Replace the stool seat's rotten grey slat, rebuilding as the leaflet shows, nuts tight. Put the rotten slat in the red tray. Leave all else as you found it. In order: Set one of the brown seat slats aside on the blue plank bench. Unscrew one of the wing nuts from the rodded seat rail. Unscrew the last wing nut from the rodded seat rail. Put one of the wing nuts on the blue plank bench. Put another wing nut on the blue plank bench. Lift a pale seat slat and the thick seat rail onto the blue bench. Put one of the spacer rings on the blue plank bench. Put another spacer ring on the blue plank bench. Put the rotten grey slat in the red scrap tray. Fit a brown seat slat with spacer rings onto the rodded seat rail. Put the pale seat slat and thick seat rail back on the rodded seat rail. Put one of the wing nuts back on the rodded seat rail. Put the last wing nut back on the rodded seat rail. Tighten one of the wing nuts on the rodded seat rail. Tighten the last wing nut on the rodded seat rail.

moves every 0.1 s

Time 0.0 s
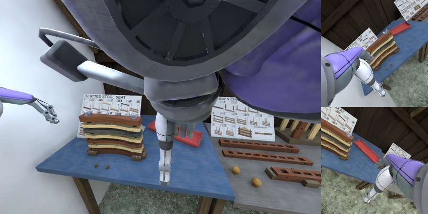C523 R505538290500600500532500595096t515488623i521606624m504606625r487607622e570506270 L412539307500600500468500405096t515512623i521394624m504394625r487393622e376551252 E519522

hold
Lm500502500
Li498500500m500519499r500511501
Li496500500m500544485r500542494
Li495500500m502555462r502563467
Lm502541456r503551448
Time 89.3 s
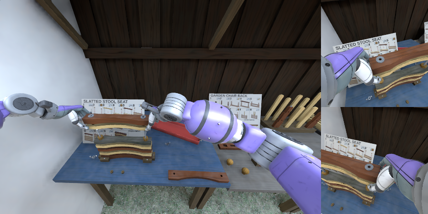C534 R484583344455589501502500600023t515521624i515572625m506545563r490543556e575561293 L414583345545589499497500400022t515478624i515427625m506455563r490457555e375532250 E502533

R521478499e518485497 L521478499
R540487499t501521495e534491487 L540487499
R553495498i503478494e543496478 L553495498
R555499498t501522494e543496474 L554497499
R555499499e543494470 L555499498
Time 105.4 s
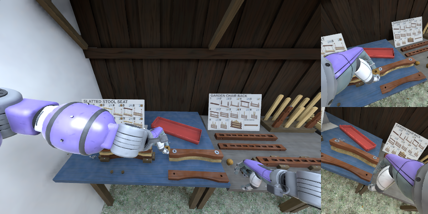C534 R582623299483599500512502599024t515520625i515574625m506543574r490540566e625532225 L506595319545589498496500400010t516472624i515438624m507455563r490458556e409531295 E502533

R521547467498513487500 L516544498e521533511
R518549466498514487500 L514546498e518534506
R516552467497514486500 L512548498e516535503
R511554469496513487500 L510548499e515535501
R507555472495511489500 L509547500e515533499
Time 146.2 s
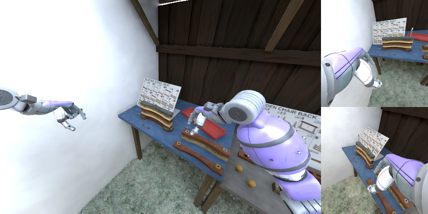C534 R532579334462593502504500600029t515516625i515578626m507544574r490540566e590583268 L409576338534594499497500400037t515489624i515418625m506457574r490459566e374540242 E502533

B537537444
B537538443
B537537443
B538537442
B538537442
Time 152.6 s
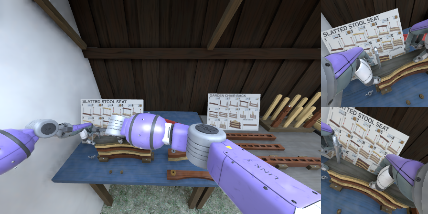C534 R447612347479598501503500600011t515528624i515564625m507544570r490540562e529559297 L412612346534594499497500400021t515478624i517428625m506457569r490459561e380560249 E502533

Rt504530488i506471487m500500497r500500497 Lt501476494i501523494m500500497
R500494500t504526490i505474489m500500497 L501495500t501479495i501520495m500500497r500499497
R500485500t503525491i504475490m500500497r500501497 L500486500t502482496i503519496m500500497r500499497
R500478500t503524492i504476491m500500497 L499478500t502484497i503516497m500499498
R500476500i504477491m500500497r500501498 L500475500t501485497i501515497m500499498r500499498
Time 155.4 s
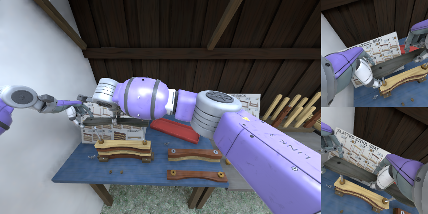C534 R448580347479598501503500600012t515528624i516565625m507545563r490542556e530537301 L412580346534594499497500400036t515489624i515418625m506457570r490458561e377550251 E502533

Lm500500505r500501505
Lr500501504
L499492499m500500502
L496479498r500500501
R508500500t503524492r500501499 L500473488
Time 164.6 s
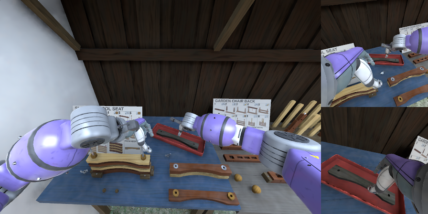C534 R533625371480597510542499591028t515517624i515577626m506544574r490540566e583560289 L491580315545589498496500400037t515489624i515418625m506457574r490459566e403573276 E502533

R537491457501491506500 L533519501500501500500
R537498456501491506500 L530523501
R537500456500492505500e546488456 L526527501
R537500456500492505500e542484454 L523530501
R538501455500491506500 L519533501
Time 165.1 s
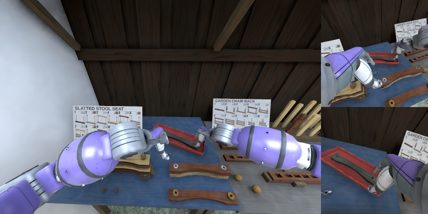C534 R552622349470595509528500596028t515517624i515577626m506544574r490540566e609555267 L506593316545589497495499400037t515489624i515418625m506457574r490459566e415582279 E502533

R538502455500491506500 L514535500
R538500456501492506500 L510536500
R537500456501492505500 L506537500e499511487
R537500456500491505500 L503538500
R535500458500492505500 L500535500
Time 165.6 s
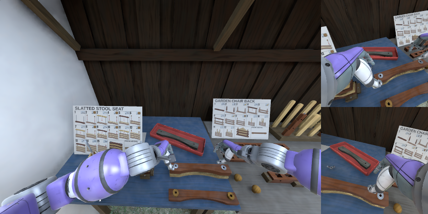C534 R571622325460592505512501599028t515517624i515577626m506544574r490540566e622545241 L511612316545589497495500400037t515489624i515418625m506457574r490459566e417589273 E502533

R530500465501493505500 L500528500
R524500473501495504500 L500521500
R515500485500497502500 L499512500
L499504500
R499501499
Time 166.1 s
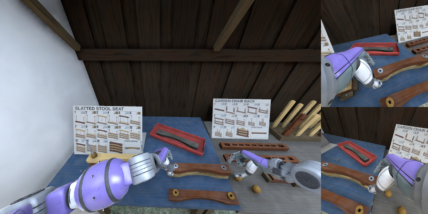C534 R581621313455589502505500600028t515517624i515577626m506544574r490540566e625539229 L511622316545589498495500400037t515489624i515418625m506457574r490459566e417592269 E502533

hold
hold
hold
R500500500
B496500500
B484500500
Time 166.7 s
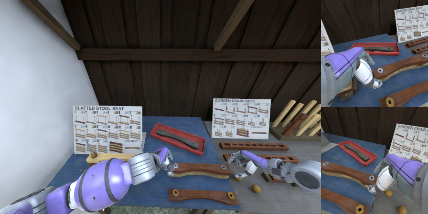C534 R581622313455589502505500600028t515517624i515577626m506544574r490540566e625539229 L511622316545589497495499400037t515489624i515418625m506457574r490459566e417592268 E502533

B469500500
B458501499
B454501499
B463500500
B479500500
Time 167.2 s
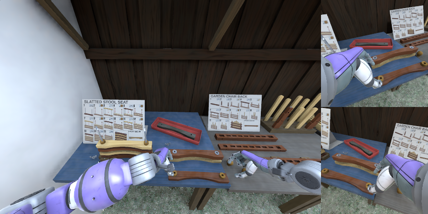C533 R581621313455589502505500600028t515517624i515577626m506544574r490540566e625539232 L511621317545589498495500400037t515489624i515418625m506457574r490459566e417592271 E502533

hold
hold
hold
hold
hold
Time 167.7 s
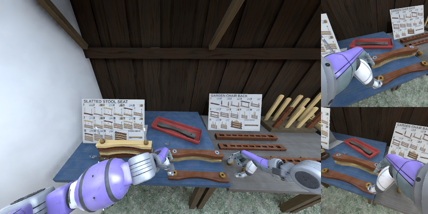C534 R581622313455589502505500600028t515517624i515577626m506544574r490540566e625539230 L511622316545589498495500400037t515489624i515418625m506457574r490459566e417592269 E502533

hold
hold
R500513502t500497500i500503500 L500513502
R500526502t500494500i500506500 L501526502
R500535502 L501535502
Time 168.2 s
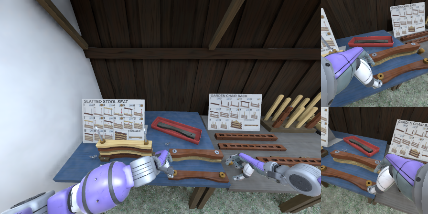C534 R581629314455589502505500600034t515513624i515581626m506544574r490540566e624541232 L511629317545589497495500400037t515489624i515418625m506457574r490459566e417594267 E502533

R501535503 L501535503
R501532502 L500532502
R501527502 L499528500e502504494
R501524501e495506519 L499523500
R501521501e495504518 L500521500
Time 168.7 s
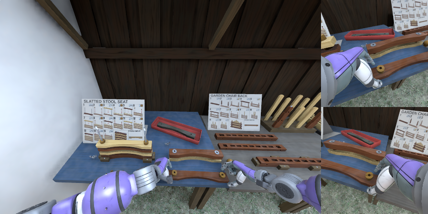C534 R581644314455589502505500600037t515511624i515582626m506544574r490540566e622547242 L511644317545589497495499400037t515489624i515418625m506457574r490459566e419597263 E502533

R502512501 L500513500
L500504500
R501501499
L500500500
hold
hold
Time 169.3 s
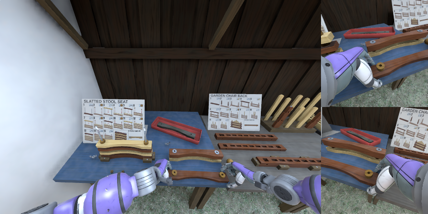C534 R581647314455589502505500600037t515511624i515582626m506544574r490540566e621548244 L511647318545589498495500400037t515489624i515418625m506457574r490459566e420598262 E502533

L500500501
hold
L500499501
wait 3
Rt501507500i500495500 Lt500494500i500506500
Rt501512500i500489500 Lt500489500i500511500
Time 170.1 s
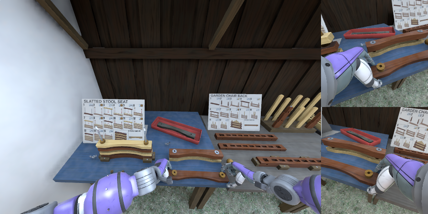C534 R581647314455589502505500600032t515514624i515580626m506544574r490540566e621548244 L511646318545589498495500400033t515486624i515421626m506457574r490459566e420598262 E502533

Rt500512500i500488500 Lt500488500i500511500
Rt500508499i500492499m500500499r500500499 Lt500496499i500504499
Rt501519496i502481495m500500497r500500497 Lt501485497i502515497m500500498r500500498
Rt503532490i504469489 Lt503472492i504528491m500500497r500500497
Rt503533489i505468489m500500497r500500497 Lt503465488i505534487m500500497
Rt503535488i505468488m500500497r500500497 Li504533488m500500497r500500497
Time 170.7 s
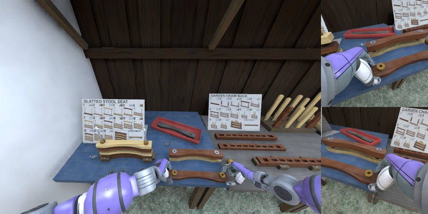C534 R581647314455589502505500600021t516522624i516572625m506544571r490540563e621548244 L511647318545589498495500400022t515479624i515428625m506457571r490459563e420598262 E502533

Rt502532489i503469489m500500497 Li505533488m500500497r500500497
Rt500530490i500470490m500500497r500500497 Lt504468490i505530490m500500497
Rt500529491i501472491m500500497r500500497 Lt504472492i505527492m500500497r500499497
R500500500t503526493i504475493m500500497 Lt503476494i504524493m500500497
Rt502522494i503478494m500500497r500501498 Lt502480495i503521495m500500497r500499497
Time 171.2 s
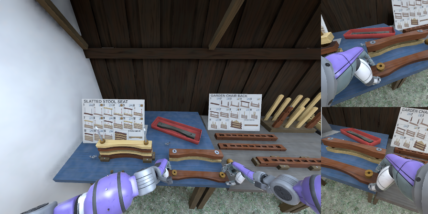C534 R581647314455589502505500600021t515522624i515573625m506544566r490540558e621548244 L511646318545589498495500400022t515479624i515428625m506457567r490459559e420598262 E502533

Rt502520495i503480495m500500497r500501498 Lt501482496i502519496m500500497
R500495500t502517496i502483496 L500495500t501484496i502517496m500499498r500499498
R499485500m500501498r500501499 L499486500t501484497i502516496m500499498
R497473500e507494480 L498473500m500499499r500499499
R494464500t501520495i502481495r500502499e506493476 L494464500t502482496i503518495m500499499
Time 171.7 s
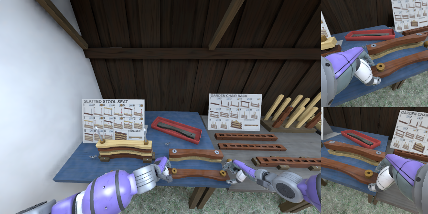C534 R581641314455589502505500600022t515522624i515573625m506545563r490542556e622547240 L511641318545589498495500400023t514480624i515428625m506456563r490457556e418596263 E502533

R492455500t502521495i503480495 L492455500t502479495i503519495
R490449501t502522495i503479495 L490450501
R489446500 L489447500t502477494i503520494e488482516
R488446500 L489445500i503521494e489479518
R487446500 L488446501e490479518
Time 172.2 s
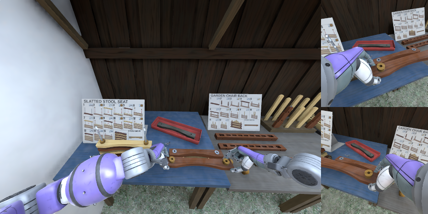C534 R576614315455590502505500600022t516522624i516573625m506545563r490543556e625538229 L506614318545589498496500400023t515480624i516429625m506455563r490457556e412588270 E502533

R485447501 L487447502t501476494i502522494e491478518
R480447503 L481447504e487475516
R474450506t502520495i502480495 L475449506t502476494e482472511
R467458509 L468458509t502477494e475471503
R459464512 L460464512
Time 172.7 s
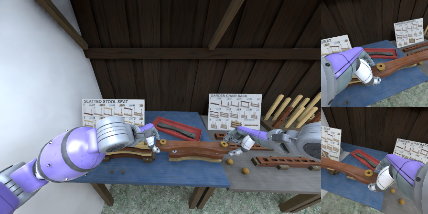C534 R564587317455589502505500600022t516522624i516573625m506545563r490543556e625535228 L494587321545589498496500400023t515479624i515428625m506455563r490457556e404574277 E502533

R453474515 L454474514
R450482517 L450482515t502478495i502521495
R447489517 L447489517
R446495518 L447496518
R447499518 L448499518t502480495i503519495
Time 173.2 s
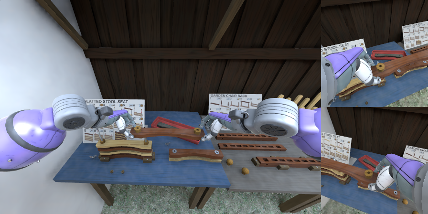C534 R538579326455589502505501600022t516522624i516573625m506545563r490543556e619541254 L468579329545589498495500400023t515479624i514428625m506455563r490457556e386561264 E502533

R447500518e471509553 L447500518500499500500t502482496i503518496
R448500518e467506550 L447501517t502483496i503516496
R447501518501499500500e462507548 L447501517t502484497
R448502518e459508543 L448501517i502515496
R447500518e456505540 L447500518i502516496
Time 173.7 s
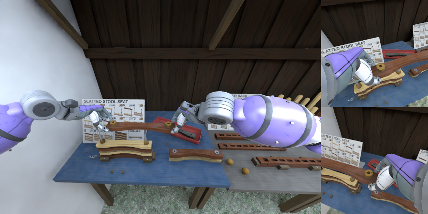C534 R509579335455589501504500600022t515522624i516573625m506545563r490543556e600545281 L439579338545589498496499400023t515480624i515428625m506455563r490457556e377550252 E502533

R448500518e455503535 L448500517t502481496i502518496
R450501517 L451501516500499500500t502479495i503519495
R460501513 L460502513
R471504509 L471505510
R483508506 L484508506
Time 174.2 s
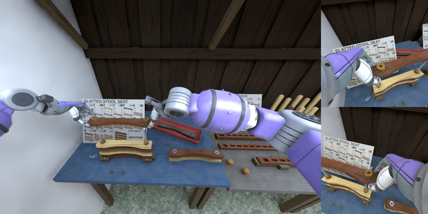C534 R486580343455589501504500600022t515522624i516573625m506545563r490543556e579547295 L416580346546589498497500400023t515479624i516428625m506455563r490457556e377549250 E502533

R492512503 L492511503
R497510501 L497510500t502479495i502521495
R499505500 L500506499
hold
Li502520495
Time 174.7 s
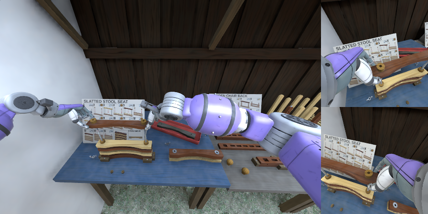C534 R484584344455589502504500600022t515522624i516573625m506545563r490543556e577549295 L414584347545589498497500400023t515479624i515428625m506455563r490457556e377550250 E502533

Lt502480495i502519495
L500500500t502481496i502518496
R500500500 Lt502483496i502516496
R500502499 L500502500
R501503499499500500500 L501503500499500500500
R501504499 L501504500t502484497i502515497
R501504500 L501503500t502483496i502516496
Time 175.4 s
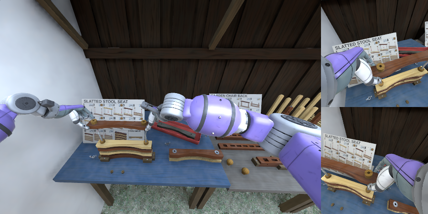C534 R484585344455589501504501600022t516522624i516573625m506545563r490543556e577550295 L414585347545589498497499400023t514480624i514428625m506455563r490457556e377551250 E502533

R500505500 L500505499
R500506500 L500506499
L500505500
Lt502481496i503517496
R500500500 Li503518496
Lt503480496
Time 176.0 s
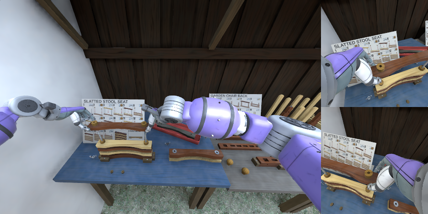C534 R484587344455589501504501600022t516522624i516573625m506545563r490543556e577551295 L414587346545589498497499400023t514480624i515428625m506455563r490457556e377551250 E502533

L500500500
R500505500 L500504500
R500509500501500501500e501502499 L500508500501500500500t502482496
R500508500e501502499 L500507500
R500503500 L500503499t502483496i502516496
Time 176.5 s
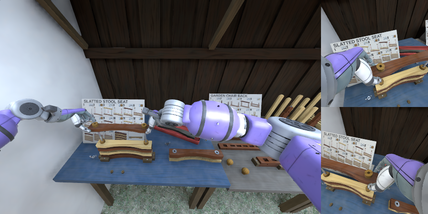C534 R484590344454589502504500600022t516522624i516573625m506545563r490543556e578552294 L414590346545589498497500400023t515479624i515428625m506455563r490457556e377552250 E502533

R500502500 L500502500
R500503500 L500503500
hold
Lt502482496i502517496
L500500500
Rt503520495i501481495
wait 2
R500501500 L500500500
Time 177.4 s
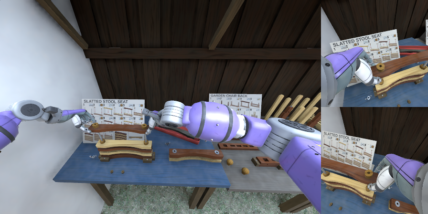C534 R484591344454589501503500600022t515522624i514573625m506545563r490543556e577553294 L414591346545589498497500400023t515479624i514428625m506455563r490457556e377552250 E502533

R501502500i503482496 L500501500
R501502500t504519495 L500502500
R500502500t503519495 L500503499
R500502500
Rt503520495i502480495
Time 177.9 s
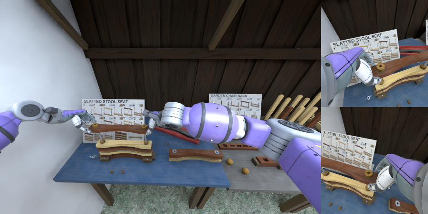C534 R484592344454589501504500600022t516522624i515573625m506545563r490543556e577553294 L414591347546589499497500400023t515479624i514428625m506455563r490457556e377552250 E502533

Rt503521495i502479495
Rt502522494
R500499500 L500502500
R500496500t502521495i502480495 L500498500
R500493500 L500494499
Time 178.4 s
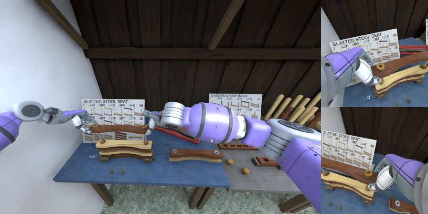C534 R484591343454589502504500600022t516522624i515573625m506545563r490543556e578553294 L414591346545589498497500400023t515479624i514428625m506455563r490457556e377552250 E502533

R500496500
R500500500t503520495i502481495 L500499500
R500502500 L500502500
R500503500t503519495i502482496 L500503500
R500503500 L500503500
